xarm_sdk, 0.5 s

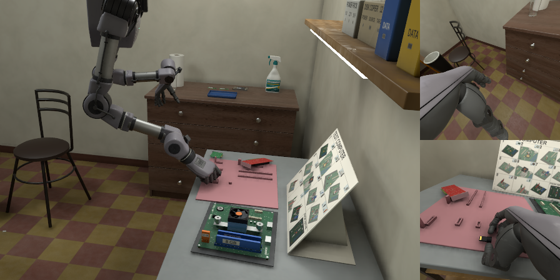R 365 -265 4, 21 39 -90, 89 -46 1, 10, tips 16 29 108, 22 64 110, 5 44 74, -11 40 66, -27 37 59. L 219 359 139, 39 3 -92, 69 -67 27, 96, tips 15 12 123, 26 -105 124, 5 -106 125, -16 -106 122, -40 -102 103. Base. Camera 193 -1576 713, 12 92 -38, 99 -11 4
right.set_servo_cartesian([365.4, -265.4, 4.5, 179.4, -26.3, 63.0])
right.set_gripper_position(90)
right.move_thumb(15.9, 29.0, 107.7)
right.move_index(22.5, 64.3, 109.7)
right.move_middle(5.0, 44.0, 74.3)
right.move_ring(-11.3, 40.3, 66.1)
right.move_little(-27.0, 37.5, 59.4)
left.set_servo_cartesian([218.6, 358.5, 139.0, 163.6, -16.0, 50.6])
left.set_gripper_position(850)
left.move_thumb(15.0, 12.0, 123.1)
left.move_index(25.9, -105.4, 124.4)
left.move_middle(5.0, -106.2, 125.3)
left.move_ring(-16.1, -106.4, 121.7)
left.move_little(-39.7, -102.0, 103.2)
base.move(0.0, 0.0, 0.0)

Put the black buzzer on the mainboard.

right.set_servo_cartesian([365.4, -264.8, 1.8, 179.4, -26.4, 63.1])
right.set_gripper_position(30)
right.move_thumb(15.7, 32.8, 108.2)
right.move_index(21.8, 57.8, 109.7)
right.move_middle(5.0, 44.0, 74.2)
right.move_ring(-11.3, 40.6, 66.0)
right.move_little(-27.4, 38.0, 58.7)
left.set_servo_cartesian([218.7, 359.1, 139.1, 163.7, -16.0, 50.6])
base.move(0.0, 0.1, 0.0)
